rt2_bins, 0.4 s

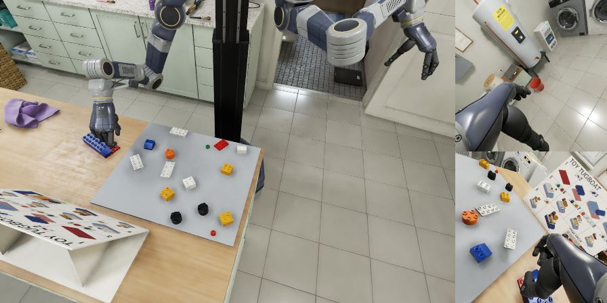R 434 -377 61, 2 -1 -100, 99 13 1, 20, tips 17 22 106, 17 71 107, 6 43 73, -10 40 65, -21 39 58. L 242 589 261, 0 0 -100, -62 -78 0, 96, tips 15 12 123, 21 -106 124, 4 -106 125, -13 -107 122, -28 -104 102. Base. Camera 1008 10 702, -65 0 -76, -3 100 2

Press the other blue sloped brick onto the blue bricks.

0 125 145 128 129 127 185 197 128 129 128 128 129 128 128 128 129 128 128 128 127 128 128 128 128 128 128 128 128 0 128 128 128 128 128 128 128 128 128 128 128 128 128 128 128 128 128 128
